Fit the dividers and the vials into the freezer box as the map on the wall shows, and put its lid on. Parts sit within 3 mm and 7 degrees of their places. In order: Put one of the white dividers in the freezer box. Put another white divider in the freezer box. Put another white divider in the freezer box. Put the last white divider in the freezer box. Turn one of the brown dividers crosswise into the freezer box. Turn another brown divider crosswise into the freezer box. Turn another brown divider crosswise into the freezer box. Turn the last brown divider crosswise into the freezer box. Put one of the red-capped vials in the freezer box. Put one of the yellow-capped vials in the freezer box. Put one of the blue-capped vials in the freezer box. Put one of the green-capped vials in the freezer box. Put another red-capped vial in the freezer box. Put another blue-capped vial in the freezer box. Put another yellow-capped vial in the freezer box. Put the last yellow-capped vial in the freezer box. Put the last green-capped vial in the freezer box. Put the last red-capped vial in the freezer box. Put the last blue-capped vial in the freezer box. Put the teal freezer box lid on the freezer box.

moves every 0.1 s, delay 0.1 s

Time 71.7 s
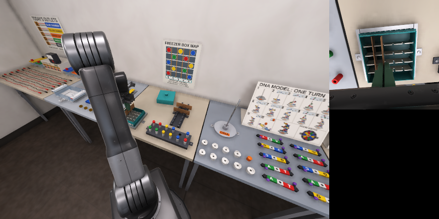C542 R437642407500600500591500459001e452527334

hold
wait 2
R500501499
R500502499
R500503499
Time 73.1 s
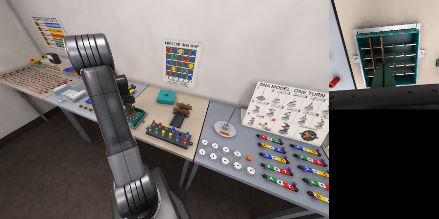C542 R437647407500600500591500459001e451529337

R500505499
R500505500
R500504500
R500504499
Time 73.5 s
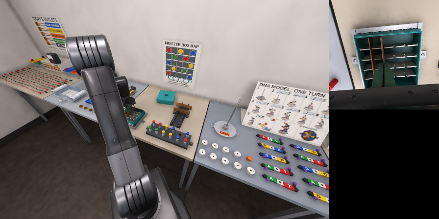C542 R437649407500600500591500459001e450530338

R501505499
R501505499
R500505499
R500505499
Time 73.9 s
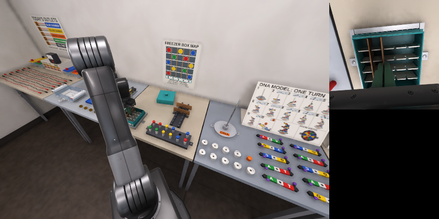C542 R437651407500600500591500459001e450530339

R500505499
R500505499
R500500500
hold
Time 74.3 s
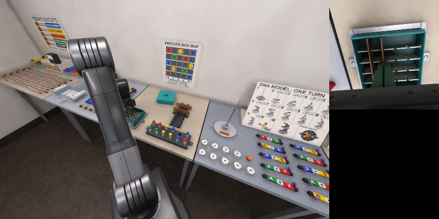C542 R437653407500600500591500459001e449531340

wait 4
R501500499500500500514
hold
hold
hold
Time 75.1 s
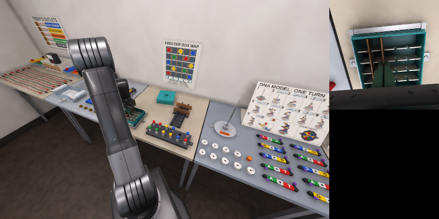C542 R437652407500600500591500459001e449531340

hold
R500499499
hold
R500493499
R501484499
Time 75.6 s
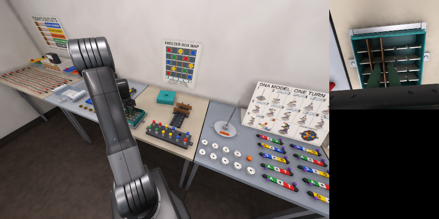C542 R437653407500600500591500459015e449531340

R508478500500504500500
R520478501500510500500
R530483503500514500500
R536491503500517500500
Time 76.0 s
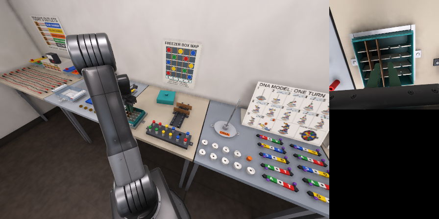C542 R441645407500600500588500452015e453528336

R538496504500518500500
R539499504500518500500
R539499503500518500500
R539499503500518500500
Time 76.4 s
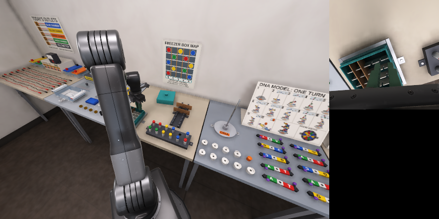C542 R457642410500600500572500431015e461526336

R538499503500518500500
R538500504500518499500
R539500504500518499500
R539500503501518500500
